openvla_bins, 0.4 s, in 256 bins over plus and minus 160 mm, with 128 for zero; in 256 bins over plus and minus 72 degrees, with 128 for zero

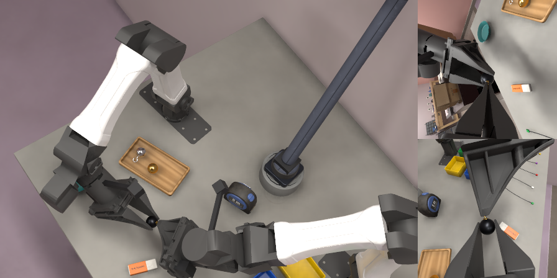R -117 166 1248, 58 68 45, -45 73 -52, 24. L -91 170 1231, -80 -2 60, 47 59 65, 2. Camera 2140, 9 -45 -89

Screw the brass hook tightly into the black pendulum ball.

128 128 128 128 128 128 48 128 128 128 64 125 176 0
